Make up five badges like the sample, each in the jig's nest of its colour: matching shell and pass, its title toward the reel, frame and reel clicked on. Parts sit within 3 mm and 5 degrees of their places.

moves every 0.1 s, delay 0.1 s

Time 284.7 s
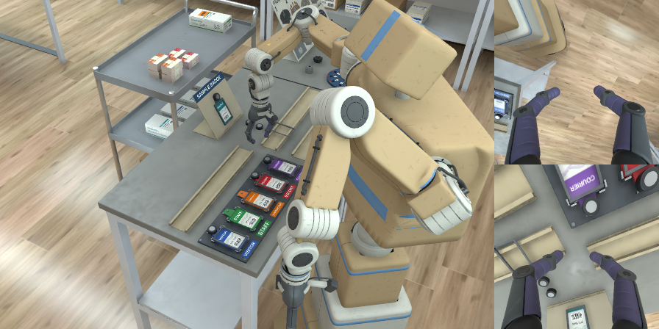C542 R510783611500600500418500443042t500470646i500529647e551685631 L523744402500600500491500400053t500535646i500465647e543633435

R503501560501512500500
R503505553501511501500
R503509545501509501500
R502512530501506500500
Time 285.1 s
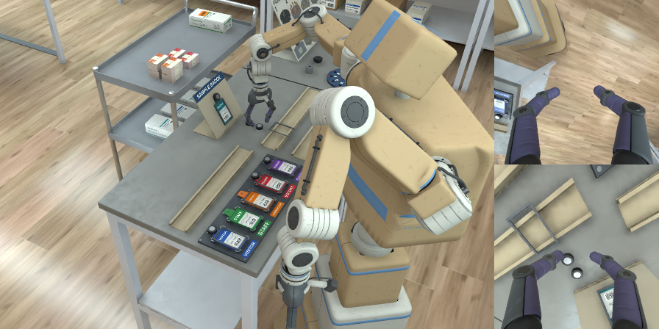C542 R510785635500600499410500457042t500470646i500529647e556686633 L523744402500600500491500400053t500535646i500465647e543633435

R501512514501504500500
R501507504
hold
hold
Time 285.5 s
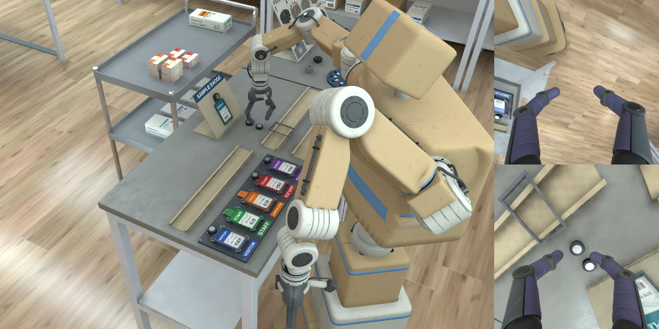C542 R511790644501600499407500463042t500470646i500529647e553688632 L522744402500600500491500400053t500535646i500465647e543633435

hold
hold
hold
R501498498
hold
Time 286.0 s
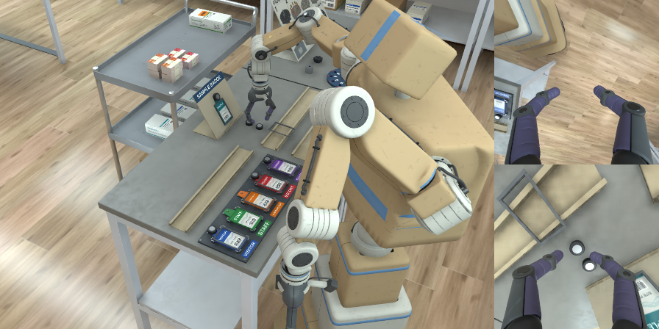C542 R511790644500600500407500463042t500470646i500529647e554687632 L523744402500600500491500400053t500535646i500465647e543633435

hold
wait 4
R501503499
R501508499
R501511499
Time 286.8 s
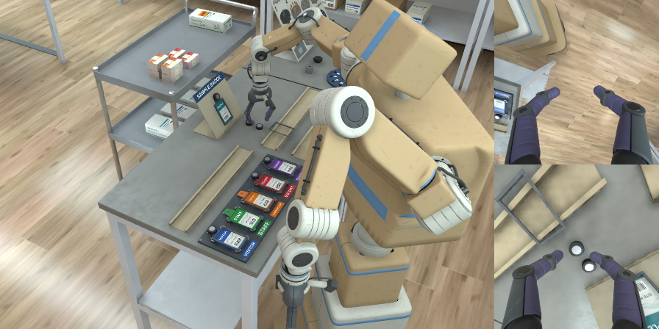C542 R510791644500600500407500463042t500470646i500529647e553688632 L523744402500600500491500400053t500535646i500465647e543633435

R501511500
R501510499
R501508500e492502496
R501504499
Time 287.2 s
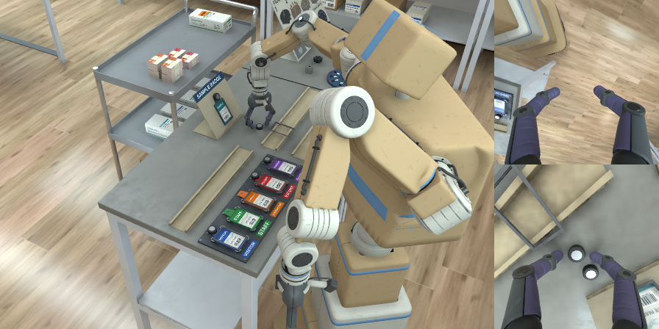C542 R510796644501600500407500464042t500470646i500529647e551690631 L523744402500600500491500400053t500535646i500465647e543633435

R501500499
hold
hold
Rt500512500i500489501
Ri500489500
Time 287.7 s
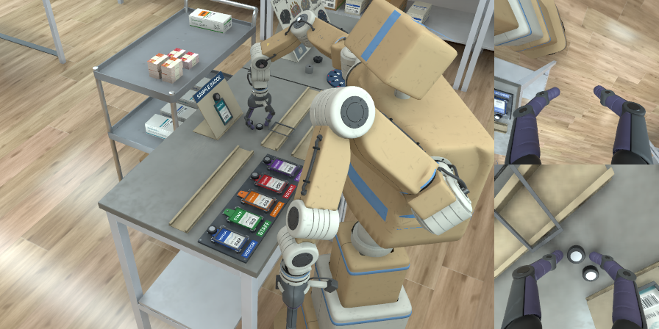C542 R510797644500600500407500463041t500470646i500528646e550690630 L523744402500600500491500400053t500535646i500465647e543633435

Rt500512500i500488500
Rt500503499i500493498
Rt500506497i500488496
Rt500509496i500483494
hold
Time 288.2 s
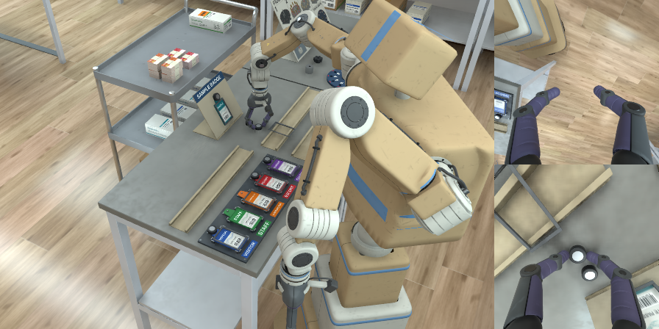C542 R510797644500600500407500463025t500480646i500522647e550690630 L523744402500600500491500400053t500535646i500465647e543633436

Rt500509497
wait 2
R503496500
R503492500
R501485499
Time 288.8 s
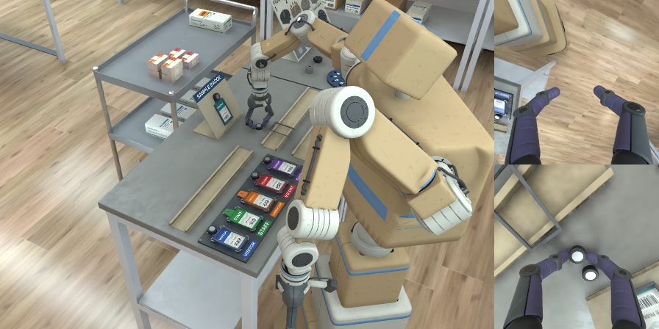C542 R510797644500600500407500463024t500481646i500522646e550689631 L523744402500600500491500400053t500535646i500465647e543633435

R501480498
R501481498
R501484498
R501491499
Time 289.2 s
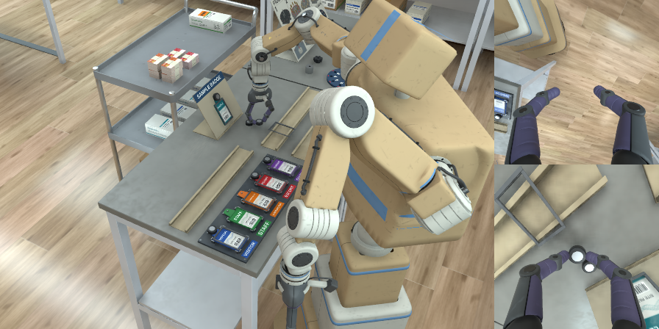C542 R510790644500600500407500463024t500481646i500521646e553687632 L523744402500600500491500400053t500535646i500465647e543633435

hold
hold
hold
R500494490500498500500
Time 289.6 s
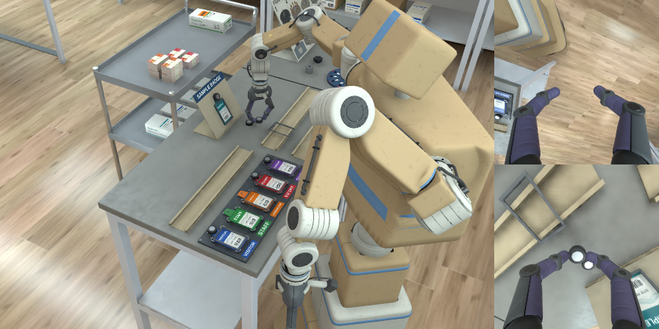C542 R510789644500600500407500463024t500481646i500521646e554687632 L523744402500600500491500400053t500535646i500465647e543633435

R498490478500495501500
R495487463500492500500
R493487451500490500500
R490489441500488500500
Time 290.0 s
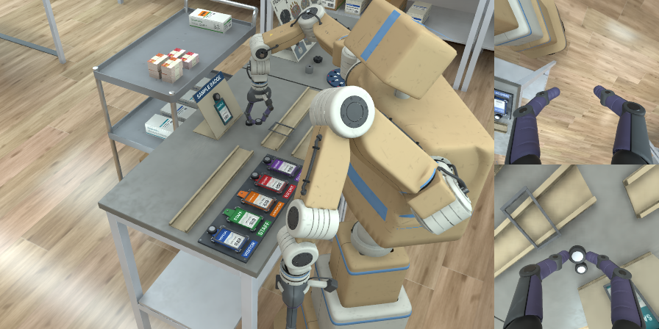C542 R509786636500600500409500458024t500481646i500521646e555686633 L523744402500600500491500400053t500535646i500465647e543633435

R489493437500487500500
R489497435499487499500e469499487
R489498434499487499500e462497482
R490498436499487500500
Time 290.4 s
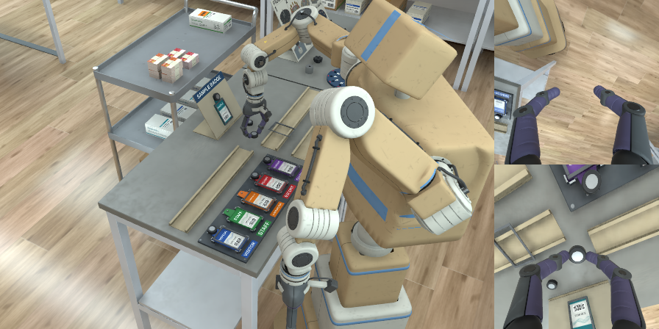C542 R505783611500600501419500442024t500481646i500521646e547685629 L523744402500600500491500400053t500535646i500465647e543633435

R490498435499487500500
R490498436500487500500
R490499436500487500500
R489499435499486500500
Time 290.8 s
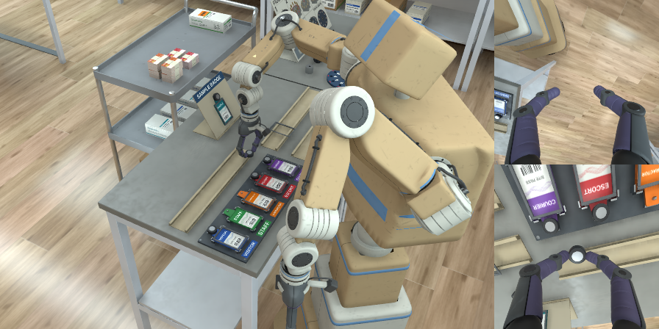C542 R500783584500600501431500428024t500481646i500521646e530686619 L523744402500600500491500400053t500535646i500465647e543633436

R490501437499487500500e463504454
R491505442500488500500e468505453
R493510450500489500500e475508456
R496514466499492500500
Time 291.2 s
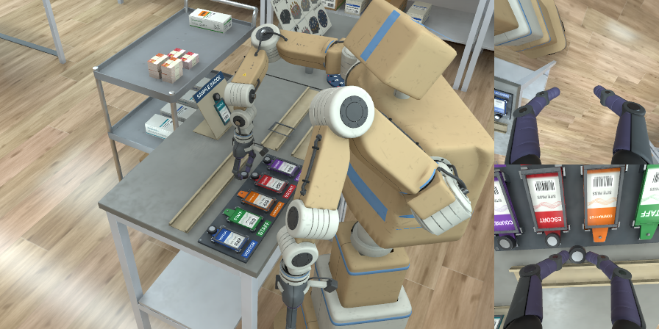C542 R496785558500600501446501416024t500481646i500521646e515688600 L522744402500600500491500400053t500535646i500465647e543633436

R498514483
R500508494500498501500
R501502499
hold
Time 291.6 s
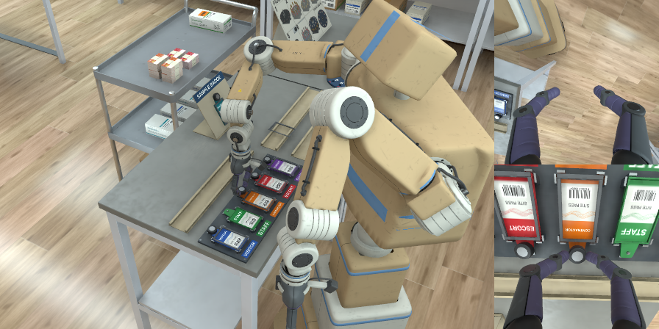C542 R494790549500600500452501412024t500481646i500521646e511692591 L523744402500600500491500400053t500535646i500465647e543633436

hold
hold
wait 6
R501501501
R501504501499500500500
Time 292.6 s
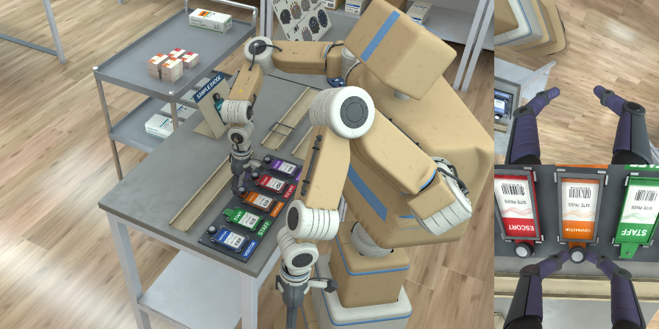C542 R494790549500600500453500412024t500481646i500521646e511692591 L523744402500600500491500400053t500535646i500465647e543633436

R502505501
R502504500
R501502500
hold
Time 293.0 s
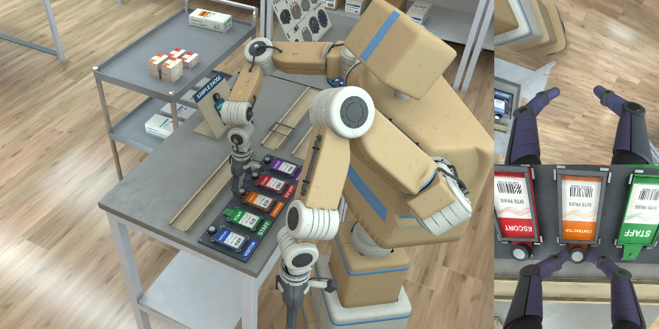C542 R494792549500600499453500412024t500481646i500521646e511693591 L523744402500600500491500400053t500535646i500465647e543633436

R501500500
hold
Rt500513495i500481494
R502503500t500523490i500467485
R502505500t500531483i500456474
R501507500t500531483
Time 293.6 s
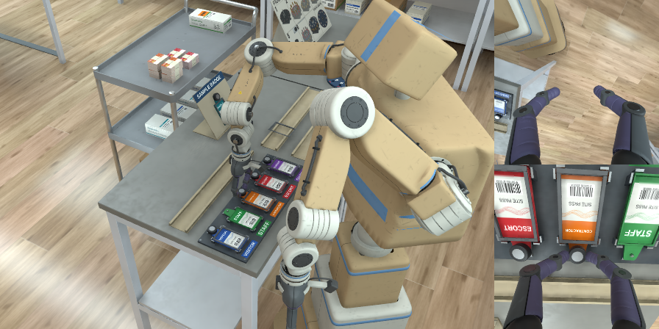C542 R494793549500600499453499412023t500481645i500521646e511693591 L523744402500600500491500400053t500535646i500465647e543633436

R501508500i500456474
R502503500i500456474
R502498500
R501496500
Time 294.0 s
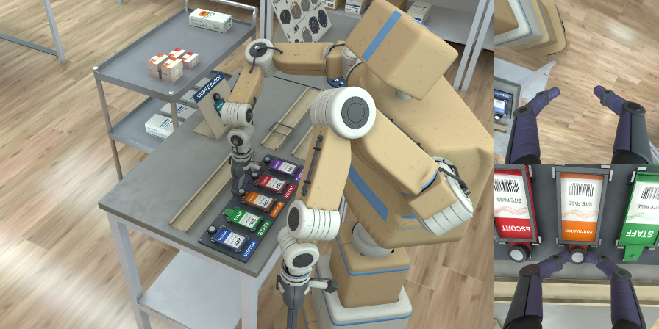C542 R494793549500600499453499412022t500482645i500521646e511694591 L523744402500600500491500400053t500535646i500465647e543633436

R501494500
hold
hold
R502498500
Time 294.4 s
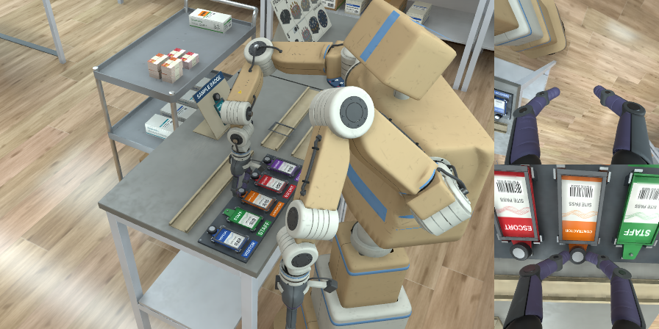C542 R494792549500600499453499412022t500482645i500521646e511693591 L522744402500600500491500400053t500535646i500465647e543633436

hold
hold
R501500500t500523489i500464482
R501501500t500508497i500487496
Rt500499500i500501500
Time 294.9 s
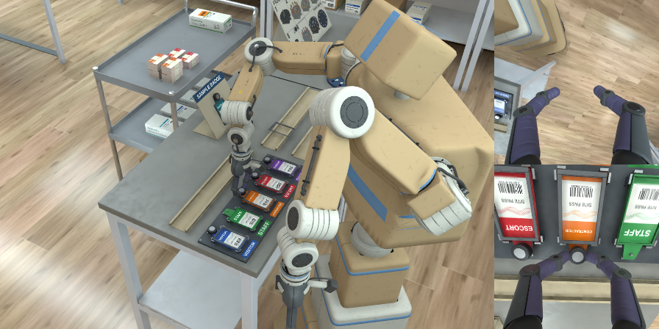C542 R494792549500600499453500412022t500482645i500521646e511693591 L523744402500600500491500400053t500535646i500465647e543633436

Rt500497500i500502500
Rt500495500i500504500
Rt500493501i500504500
R501497499t500494501i500504500
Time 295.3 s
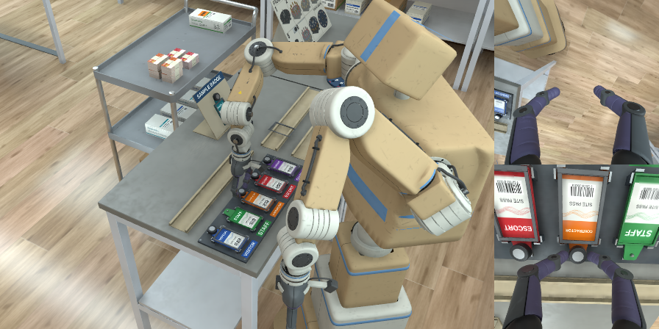C542 R494792549500600500453500412031t500477645i500525647e511693591 L523744402500600500491500400053t500535646i500465647e543633436

R501494499i500502500
R501488499
R502484500t500499500
R502484500
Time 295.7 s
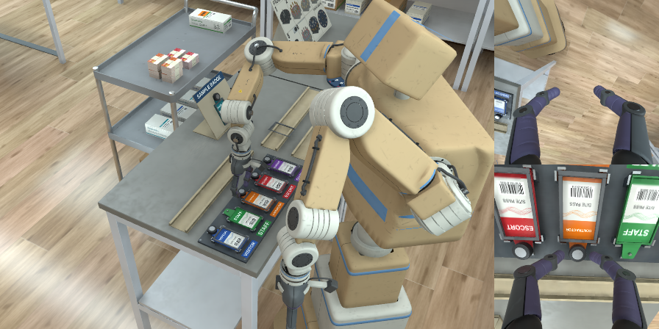C542 R494790549500600500453500412038t500473646i500528647e511692592 L523744402500600500491500400053t500535646i500465647e543633436

R501486500
R501491499
hold
hold
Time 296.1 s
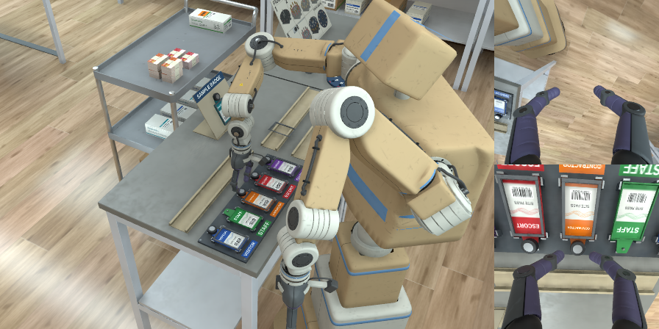C542 R494785549500600499453499412039t500472646i500528647e511689593 L523744402500600500491500400053t500535646i500465647e543633436

hold
R505497509t500491500i500508500
R510496519
R516495533500501500500e515493529
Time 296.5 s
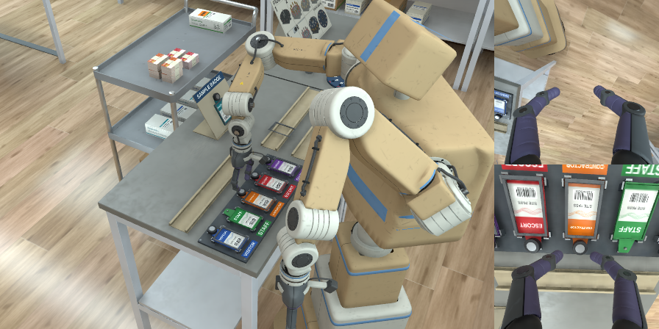C542 R495785552500600500453500412047t500468646i500531647e512689594 L522744402500600500491500400053t500535646i500465647e543633436

R521495544
R525495551
R527496556
R527498557500501500500
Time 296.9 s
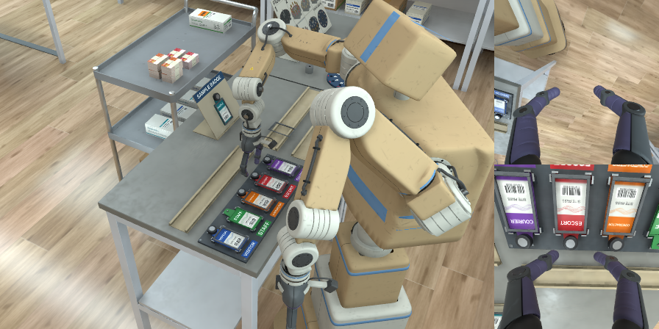C542 R503783570500600499452499412055t500463646i500535647e522687610 L523744402500600500491500400053t500535646i500465647e543633436

R528499559
R528499558501501500500
R528498558
R527498557501501499500
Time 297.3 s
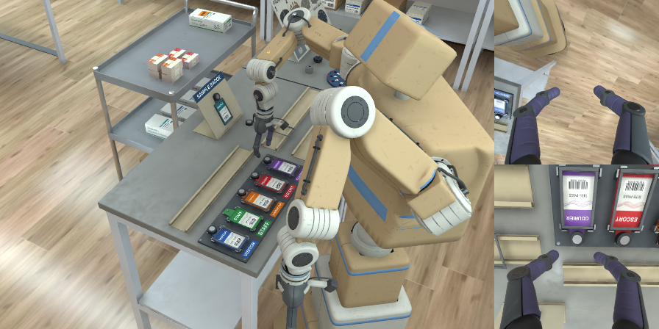C542 R514783595499600499451499413055t500463646i500535647e543686627 L523744402500600500491500400053t500535646i500465647e543633436

R527499557
R527499556501501500500
R527498556
R525498551501501500500
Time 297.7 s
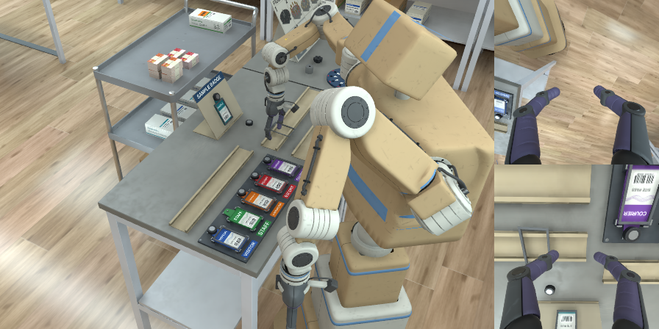C542 R525783619500600499450499414055t500463646i500536647e565685635 L523744402500600500491500400053t500535646i500465647e543633435

R522500544
R514504530
R508508517
R504506506
